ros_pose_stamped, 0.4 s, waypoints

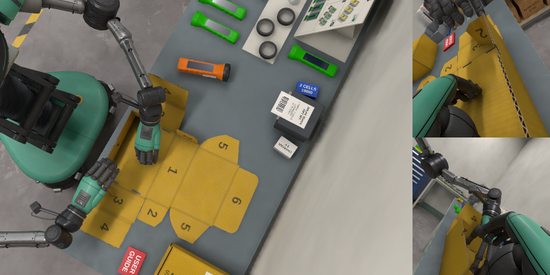R 506 -93 101, 6 64 -76, 8 76 65, 70, tips 16 1 124, 21 85 125, 4 86 125, -12 86 122, -27 88 109. L 569 43 15, 2 -2 -100, -20 98 -2, 94, tips 15 9 124, 21 -101 126, 4 -99 124, -13 -102 122, -28 -99 105. Base. Camera 829 -68 1339, -7 16 -99, 91 42 0
right_pose: {position: {x: 0.5063, y: -0.0935, z: 0.1006}, orientation: {x: 0.050, y: 0.938, z: 0.343, w: 0.015}}
right_gripper: {position: 0.0696}
right_thumb: {thumb_x: 0.0162, thumb_y: 0.0008, thumb_z: 0.1240}
right_index: {index_x: 0.0206, index_y: 0.0851, index_z: 0.1254}
right_middle: {middle_x: 0.0039, middle_y: 0.0859, middle_z: 0.1254}
right_ring: {ring_x: -0.0123, ring_y: 0.0860, ring_z: 0.1217}
right_little: {little_x: -0.0275, little_y: 0.0877, little_z: 0.1089}
left_pose: {position: {x: 0.5695, y: 0.0428, z: 0.0152}, orientation: {x: -0.099, y: 0.995, z: -0.009, w: 0.008}}
left_gripper: {position: 0.0937}
left_thumb: {thumb_x: 0.0150, thumb_y: 0.0089, thumb_z: 0.1238}
left_index: {index_x: 0.0209, index_y: -0.1008, index_z: 0.1257}
left_middle: {middle_x: 0.0043, middle_y: -0.0989, middle_z: 0.1242}
left_ring: {ring_x: -0.0125, ring_y: -0.1016, ring_z: 0.1217}
left_little: {little_x: -0.0275, little_y: -0.0986, little_z: 0.1053}
base: {forward: 0.0000, left: 0.0000, turn_left: 0.000}

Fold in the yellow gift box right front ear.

right_pose: {position: {x: 0.4848, y: -0.0394, z: 0.0836}, orientation: {x: 0.041, y: 0.937, z: 0.345, w: 0.013}}
right_gripper: {position: 0.0579}
right_thumb: {thumb_x: 0.0139, thumb_y: 0.0131, thumb_z: 0.1240}
right_index: {index_x: 0.0206, index_y: 0.0853, index_z: 0.1254}
right_middle: {middle_x: 0.0039, middle_y: 0.0860, middle_z: 0.1254}
right_ring: {ring_x: -0.0124, ring_y: 0.0859, ring_z: 0.1216}
left_pose: {position: {x: 0.5687, y: 0.0455, z: -0.0011}, orientation: {x: -0.099, y: 0.995, z: 0.002, w: -0.001}}
left_thumb: {thumb_x: 0.0150, thumb_y: 0.0068, thumb_z: 0.1248}
left_index: {index_x: 0.0210, index_y: -0.1009, index_z: 0.1247}
left_middle: {middle_x: 0.0033, middle_y: -0.1041, middle_z: 0.1263}
left_ring: {ring_x: -0.0125, ring_y: -0.1018, ring_z: 0.1217}
left_little: {little_x: -0.0280, little_y: -0.1006, little_z: 0.1045}
base: {forward: 0.0001, left: 0.0000, turn_left: 0.001}
